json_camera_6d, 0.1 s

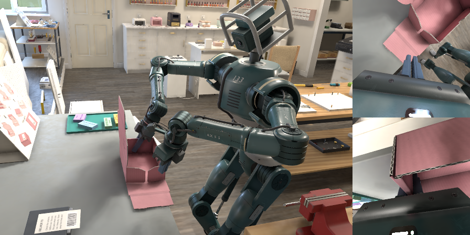R -184 135 1338, -52 83 20, 27 38 -88, 9. L -44 171 1017, -28 73 62, 65 -33 69, 5. Base. Camera 688, 5 -92 -39
{"right": {"position": [-0.184, 0.135, 1.338], "rotation": [0.808, 0.407, 0.426, 0.271, 0.385, -0.882], "gripper": 0.009}, "left": {"position": [-0.044, 0.171, 1.017], "rotation": [-0.708, -0.593, 0.385, 0.649, -0.330, 0.686], "gripper": 0.005}, "base": [0.000, 0.000, 0.000]}

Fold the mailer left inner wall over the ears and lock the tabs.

{"right": {"position": [-0.178, 0.137, 1.341], "rotation": [0.808, 0.408, 0.425, 0.271, 0.383, -0.883], "gripper": 0.009}, "left": {"position": [-0.038, 0.180, 1.007], "rotation": [-0.853, -0.482, 0.199, 0.468, -0.540, 0.699], "gripper": 0.007}, "base": [0.000, 0.000, 0.000]}
